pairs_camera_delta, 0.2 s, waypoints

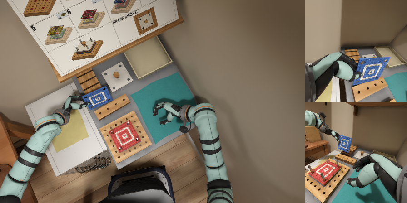R 25 65 1023, -54 52 66, -56 -81 18, 30, tips 13 18 105, 18 60 105, 4 61 105. L -267 2 1047, 79 -7 61, 46 72 -51, 0, tips 12 -32 104, 20 -45 106, 5 -45 105. Base. Camera 1147, 1 -22 -97

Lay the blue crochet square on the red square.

R: position x=+0 y=+0 z=+0 rotation rx=+0.1 ry=+0.0 rz=+0.0 grip=+1 thumb thumb_x=+0 thumb_y=+0 thumb_z=+0 index index_x=+0 index_y=+0 index_z=+0 middle middle_x=+0 middle_y=+0 middle_z=+0 | L: position x=+21 y=+27 z=-17 rotation rx=-12.6 ry=+6.4 rz=-1.1 thumb thumb_x=+2 thumb_y=-17 thumb_z=-7 index index_x=-2 index_y=+9 index_z=-3 middle middle_x=+0 middle_y=+6 middle_z=-3 | base forward=+0 left=+0 turn_left=+0.0
